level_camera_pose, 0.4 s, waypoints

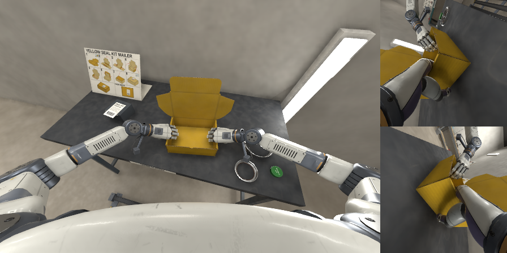R 136 619 363, -19 87 45, -98 -20 -2, 25, tips 15 26 124, 21 66 125, 4 66 125, -13 66 121, -27 68 109. L -114 615 380, 21 88 43, -98 15 16, 36, tips 15 -24 124, 21 -74 125, 4 -75 125, -13 -74 122, -27 -76 109. Base. Head 0 54. Camera 647, 0 81 59, 100 0 0
R534655341481587545402480498025t500500500i500500500m500500500r500500500l500500500 L471654345521588543402515516036t500500500i500500500m500500500r500500500l500500500 B500500500 E500500

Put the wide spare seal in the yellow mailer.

R534640340492598520401491505030t500498501i500502501m500502500r500502500l500504500 L472640345510598520401508511046t500508501i500497500m500498500r500496500l500495500 E501500
